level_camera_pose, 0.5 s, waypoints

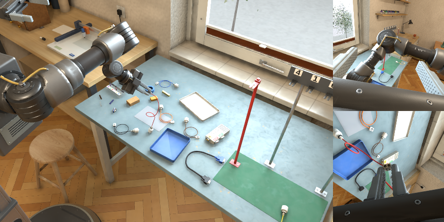R -94 847 1046, 71 70 11, 44 -56 71, 13. L -460 407 962, 98 7 -18, -19 9 -98, 110. Camera 1105, 0 68 73, 100 0 0
R477712511571570511544444571013 L385602491598507482481509402110

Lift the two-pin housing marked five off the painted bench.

R484687504570571511561433542000
